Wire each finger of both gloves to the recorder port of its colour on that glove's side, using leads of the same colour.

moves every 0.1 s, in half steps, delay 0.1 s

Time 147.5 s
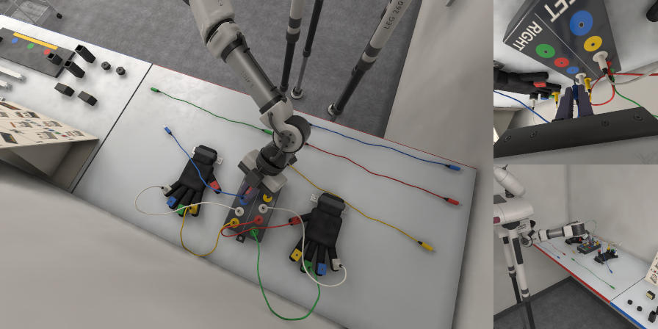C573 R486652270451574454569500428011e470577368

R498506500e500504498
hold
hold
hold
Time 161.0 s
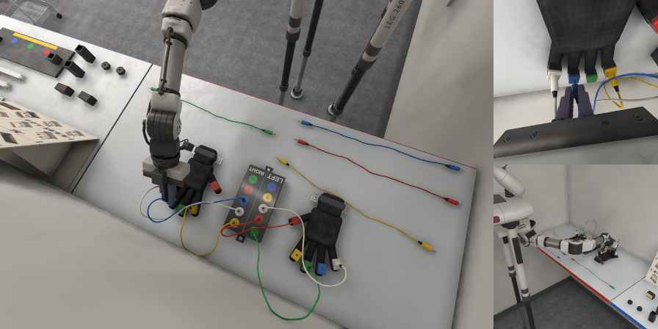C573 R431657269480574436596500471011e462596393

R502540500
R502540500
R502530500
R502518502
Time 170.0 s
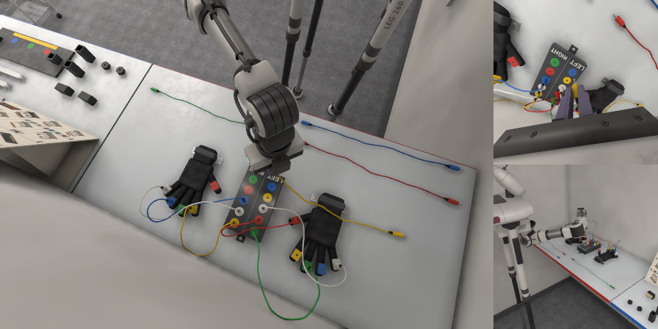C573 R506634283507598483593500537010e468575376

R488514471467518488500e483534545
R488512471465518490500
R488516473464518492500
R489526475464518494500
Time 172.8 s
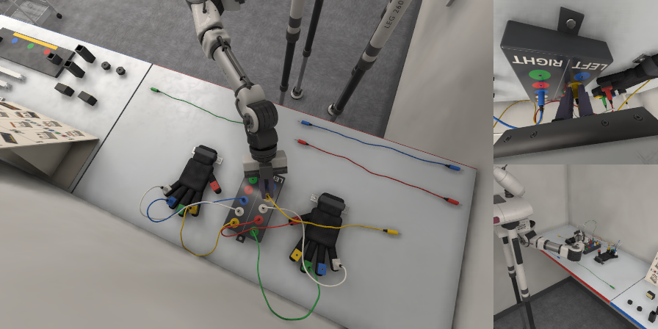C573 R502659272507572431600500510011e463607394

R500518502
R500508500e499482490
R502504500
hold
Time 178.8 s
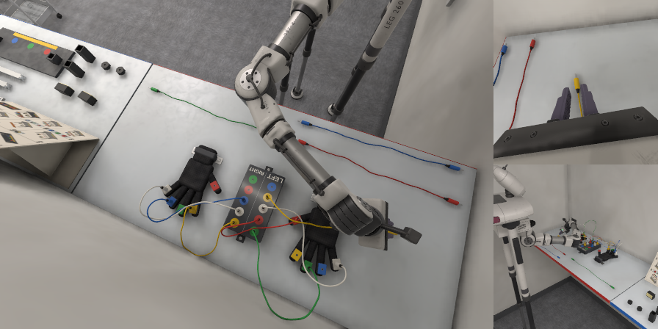C573 R583661249570570486480500402020e496621334

R528532494497506490500
R518530497
R510528499500502498500
R504518500
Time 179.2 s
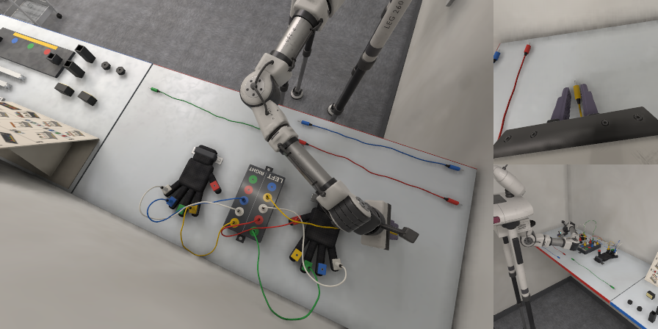C573 R588667247573566482477500403020e499628335

hold
hold
R500500500500500500480
hold
hold
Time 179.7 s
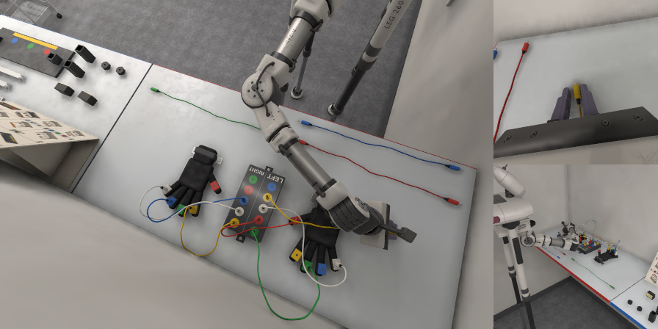C573 R589669247573566482477500403020e499630335

hold
hold
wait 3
R500476500502496508500e499470486
R496448500503490516500e500440472
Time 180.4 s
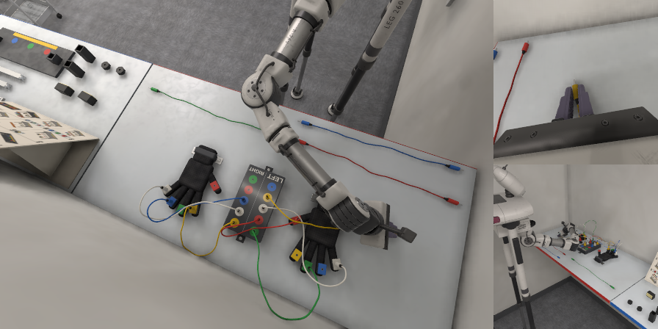C573 R589669247573566483477500403011e499630335

R488422497505484524500e506414460
R476414497504480528500e515408459
R458414491504478532500e518404463
R441420488504476532500e520412471
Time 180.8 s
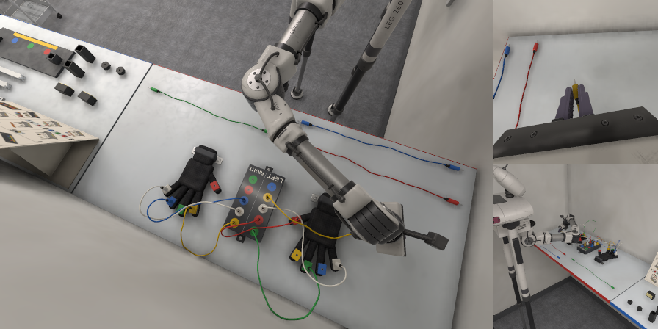C573 R586653247562578492488500401011e501615328

R423430485502474532500e519418477
R409438484500474530500
R399444482498474530500
R393444481498474532500
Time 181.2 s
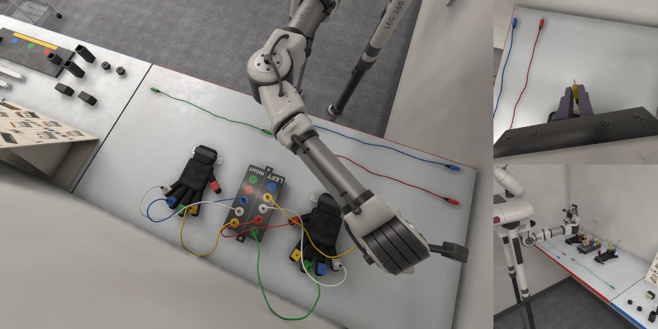C573 R570639244544590502506499400011e504598324

R393446481496474532500
R393446481494474532500e514442497
R391448479492474530500e514440497
R393446479492474530500
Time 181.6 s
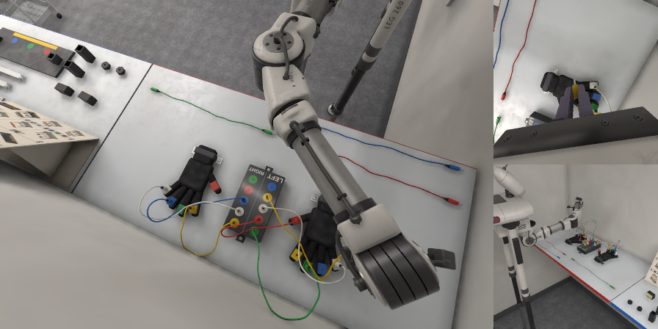C573 R548628240523597505525499403011e507587322

R395448482490474529500
R399450482488474529500
R409460484488474529500
R425472487486476531500
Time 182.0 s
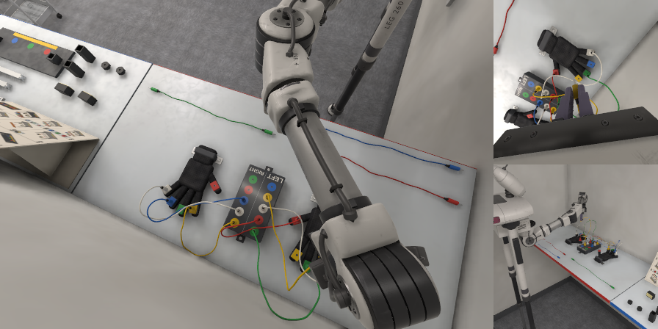C573 R527618237503600500542499409011e509577323

R446492491484478531500
R466508494482480531500e466480528
R492528500480482531500
R514544505478484531500
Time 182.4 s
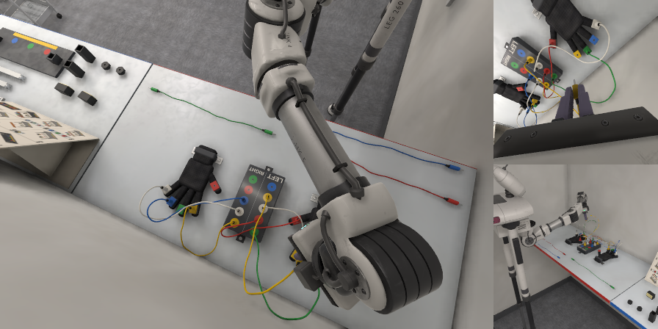C573 R517617235482598487556500417011e504573327

R533562510478486531500
R545574511476488529500
R548582509476488529500e496512500
R536584504476488529500e502516494
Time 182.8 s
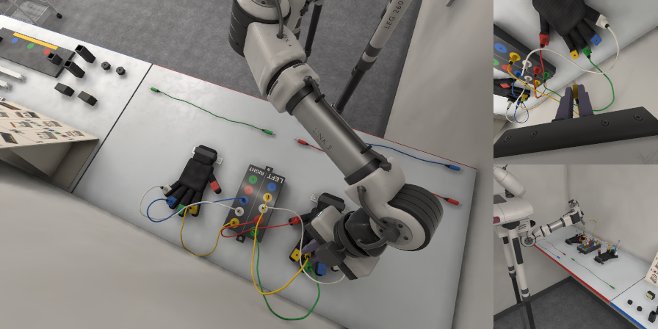C573 R524630237464588470563499423011e498573331

R510586493478486525500e498526494
R485586485481484521500e492536496
R473572482487488513500e490534499
R473548486e492524502
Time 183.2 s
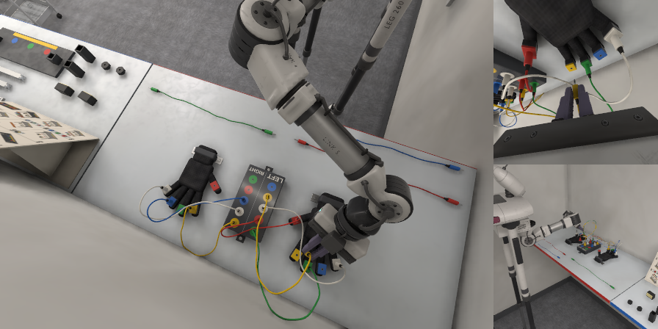C573 R525648235453575453570500429011e498578330

R481524491
R490510495
R496504500
hold
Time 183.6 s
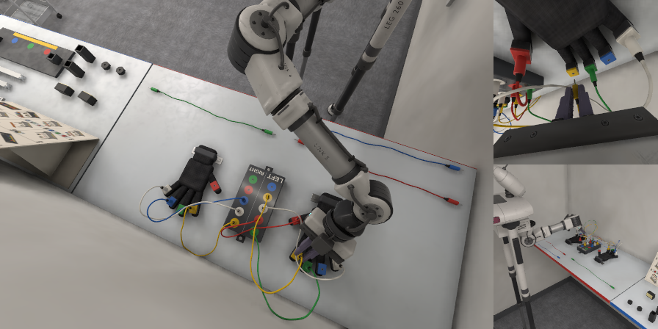C573 R522653233453574452571500430011e497582330

R500500500
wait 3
R500508500
R500514498498500502500
R500516498
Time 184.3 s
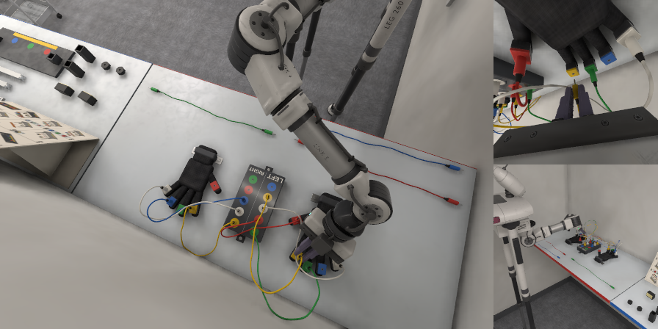C573 R522653233453574452571500430011e497583330

R500512500
R500512500
R500518500
R500524500
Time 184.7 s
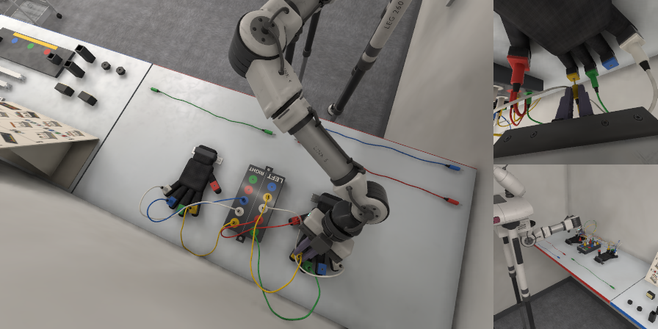C573 R522656233452573451571500430011e497584329

R500530500
R500534500e504514494
R500538500
R500534500
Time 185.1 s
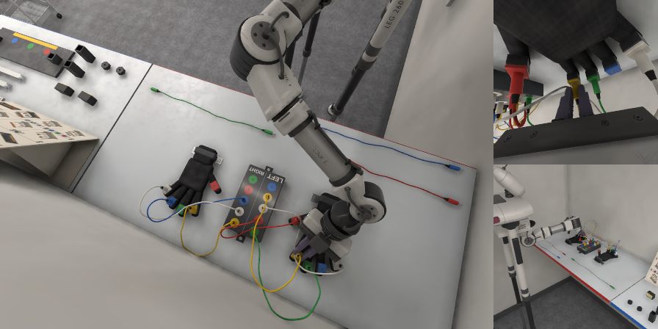C573 R522659233452572451571499430011e498587329

hold
R502518500
R502508500
R502506500
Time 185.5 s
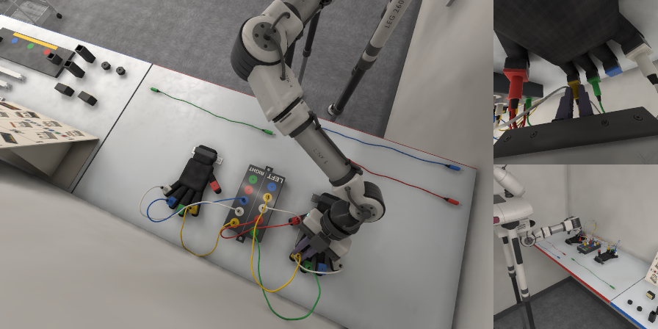C573 R521660233451571450571499429011e498587328

hold
hold
R502506500502500498510
hold
hold
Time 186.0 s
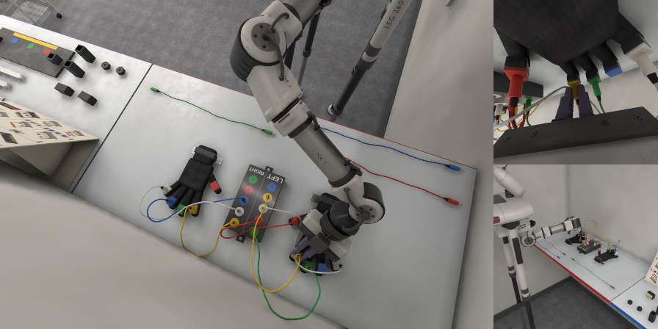C573 R521660233452573451571499430011e498587329

R500504500502500498500
R506488506502496498500
R515468515504492494500
R526444528508484493500e478454527
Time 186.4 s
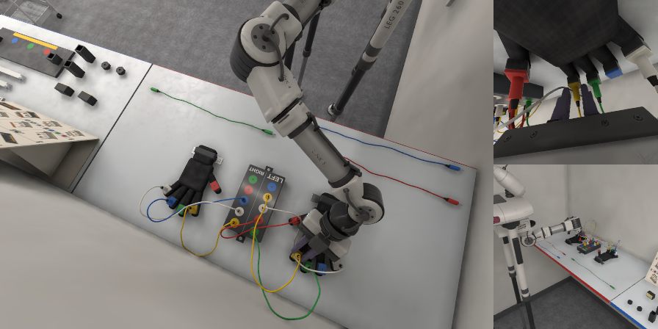C573 R522660234453574451572500430021e497587329

R533430542515478489500e472444536
R535434552517472487500e467450542
R529452556519470487500e461466548
R521476555521468487500e463478546
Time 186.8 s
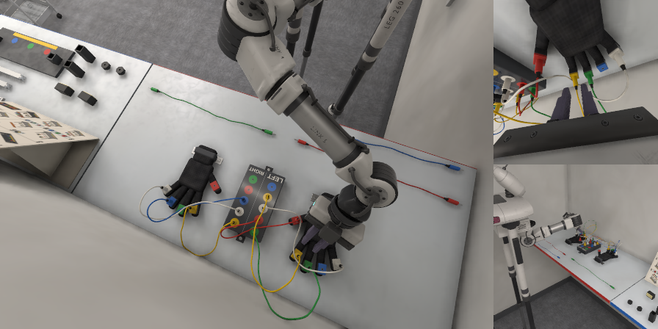C573 R528647241465580452581500441021e492577336

R517492555525468487500e467488540
R513500555525468487500e470498536
R511500553525468489500e474500532
R511500553525468491500e478504527
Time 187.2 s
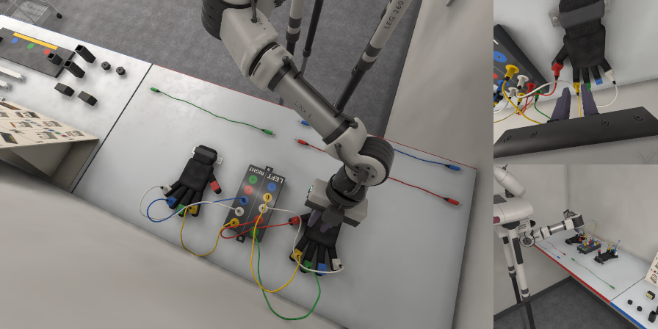C573 R532644253483589459592500461021e485574344

R511500555526468494500e483502523
R511502555526470494500e485502519
R511502555526470496500
R509500553526468498500
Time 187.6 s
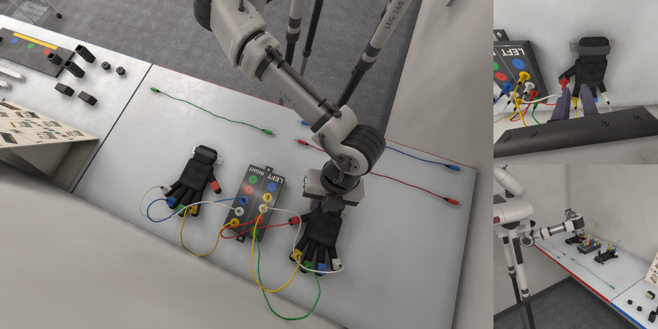C573 R534644264495596472598500483021e481574349

R511500553526468498500
R509500553526470500500
R509500553526470502500
R511500553526468502500e506494494
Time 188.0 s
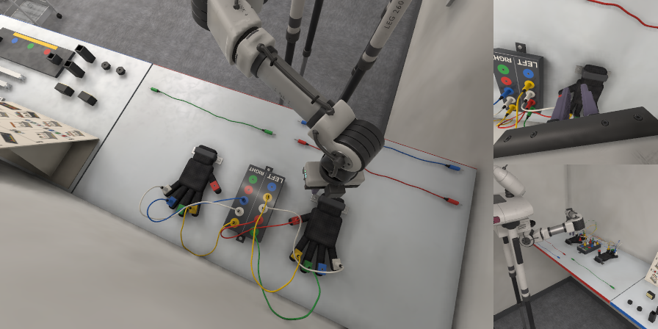C573 R536644274501599489600500505021e480575351

R511500553526468504500
R509498553526468506500
R509498553526470508500
R511498551524470507500
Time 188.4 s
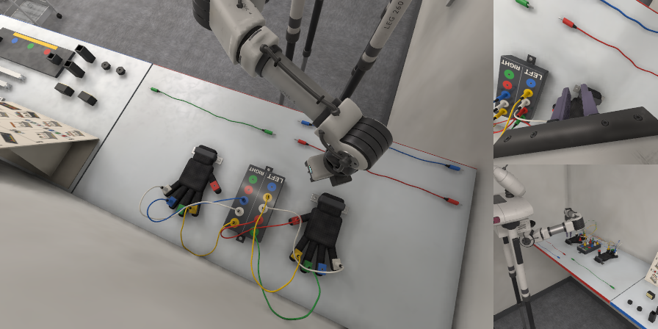C573 R538644285498600507596500527021e481574349

R511500551523468509500
R509498551523468511500e519486481
R509498551523468513500e521484479
R509498551521470513500e521486479
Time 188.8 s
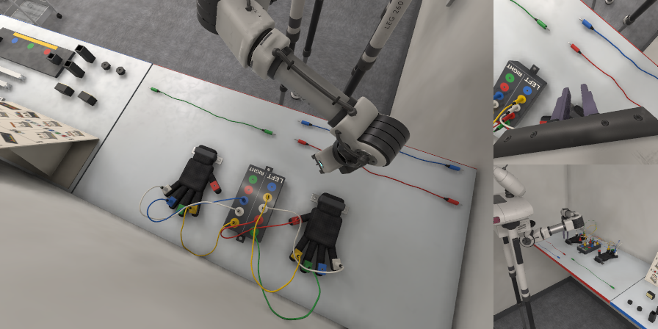C573 R540643296489597521588500548021e484573346

R511500551521470513500e521492477
R509504547519470515500e524492475
R507510543519470517500e528496472
R506518534517470517500e530502468
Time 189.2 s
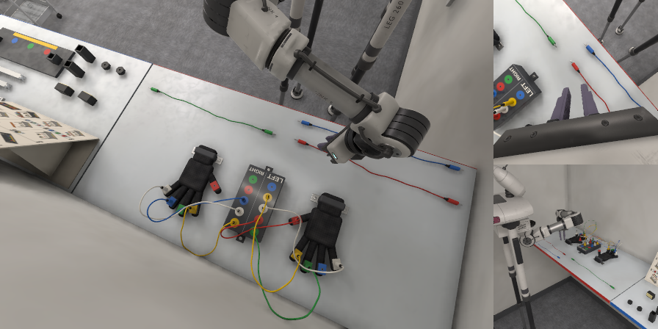C573 R542644306473591531575500566021e488571342

R505528524515472517500e532510464
R503540514515472517500e535518460
R502554506513474517500e539520458
R500554502511478515500e546504461
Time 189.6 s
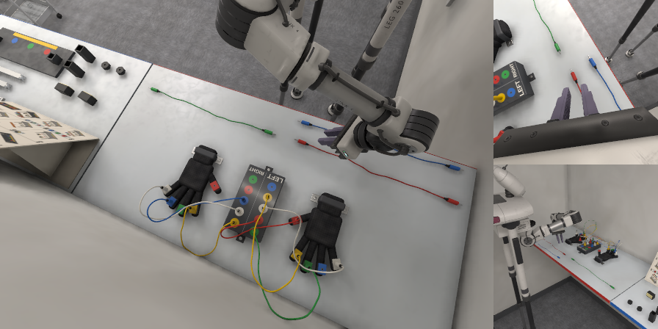C573 R542649311456583533560500580021e494572335

R500542500507482510500e540494470
R500526500504488508500e529494480
R500516500502494504500e513504489
hold
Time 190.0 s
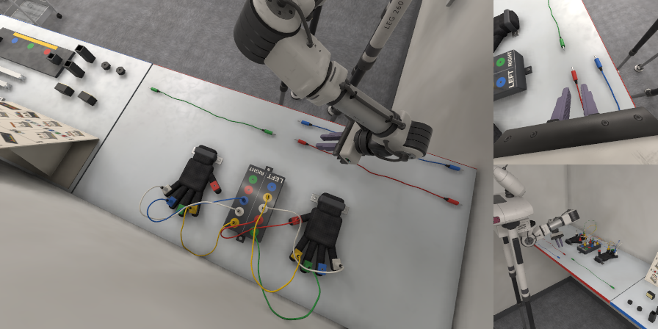C573 R543658312445577531549500587021e502573328

hold
R500500500
hold
hold
R486508507504496506500
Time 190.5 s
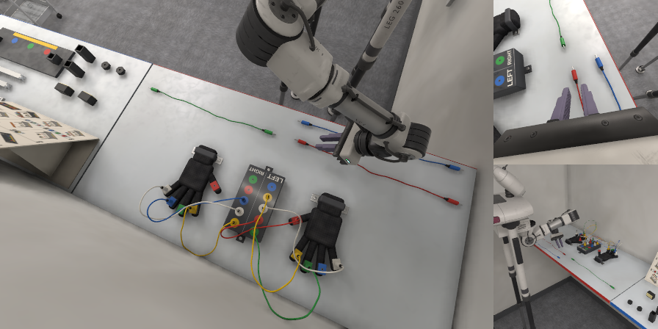C573 R543659312444577531549500587021e503574328

R469516516507494512500
R459524522507492514500
R459528522507492514500
R465530518505494512500
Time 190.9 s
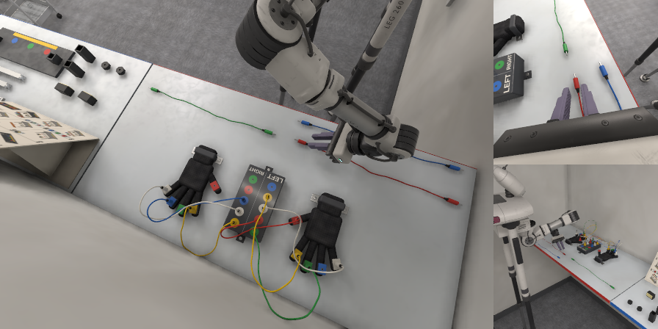C573 R536663315437571532545500589021e503575327

R475530515505496508500e504514494
R485530509
R492526505
R496516502
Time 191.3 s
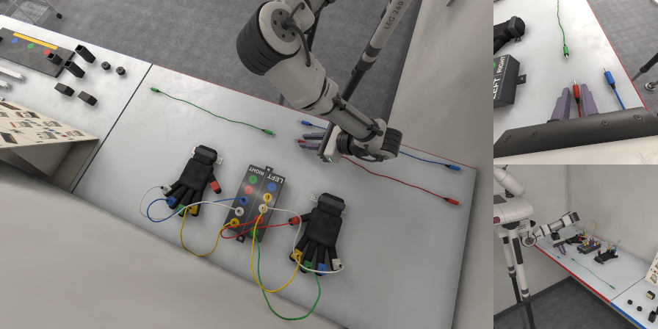C573 R532669317433566532543499590021e503578327

hold
R500502500
R500502500500500500479
hold
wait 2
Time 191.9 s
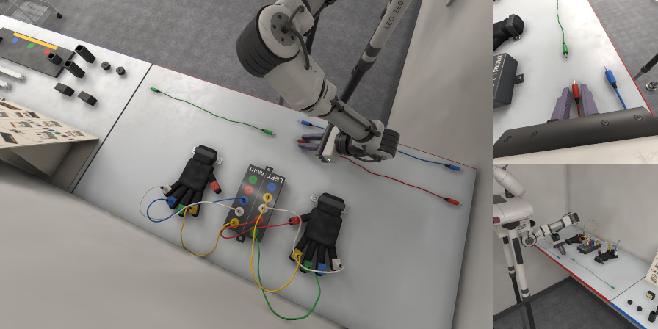C573 R531670317432566532543500590021e503580326

hold
hold
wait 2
R500478500496504494500
R498454502493510488500
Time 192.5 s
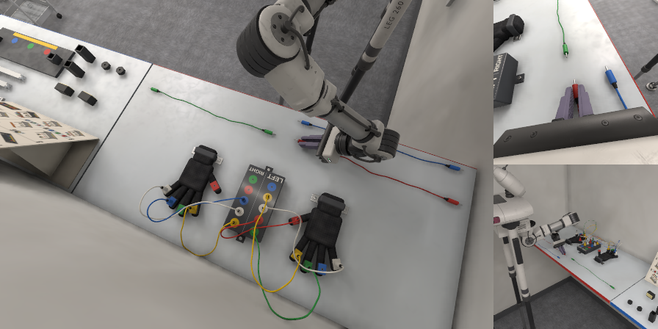C573 R531670317432566532543500590010e503580326

R490430507489516479500
R481424515487520475500e435432582
R462428526484522473500e425430608
R446442539484520475500e410460629
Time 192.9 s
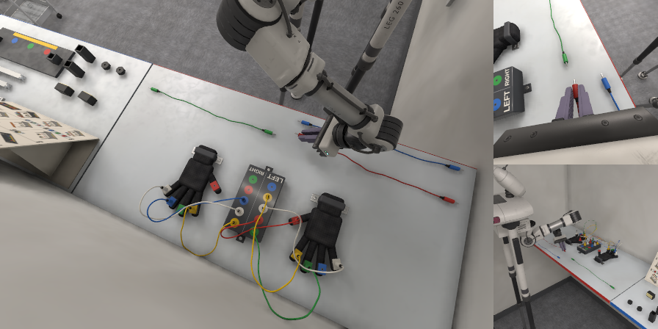C573 R530658319445576533551500586010e493570337

R427460552483518477500e401494650
R418476557483518477500
R414486557483516479500
R412488557485516481500e447518671
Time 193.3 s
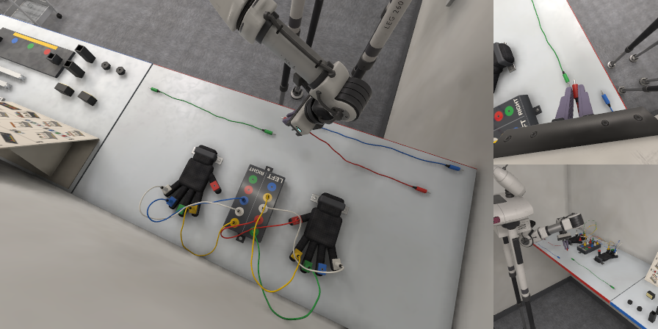C573 R516649328463588529562500579010e474565367

R411490549483516481500e457544674
R410490535479520479500
R415490515477522479500
R424490497477522481500
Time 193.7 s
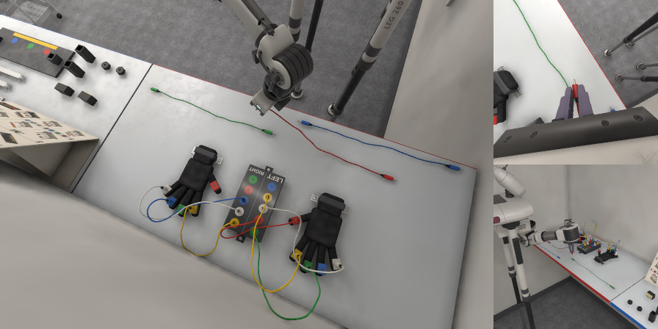C573 R498646337480596520571500571010e466571401

R435490478477522481500
R442490460475522482500
R451492443473524482500e497534518
R458492433473524484500e496530502
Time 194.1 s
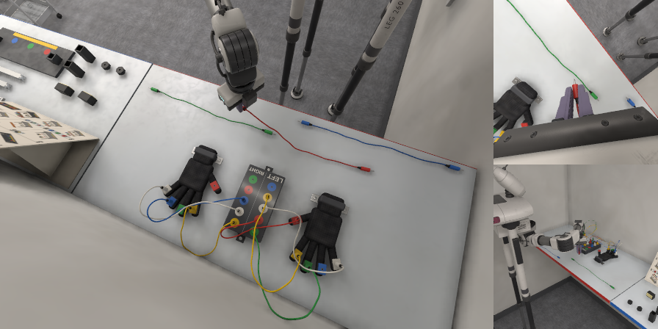C573 R484644334496600506581500559010e465579417

R465492424473524486500
R469492418473524486500
R469490414473524488500
R469490412473524488500e492532473
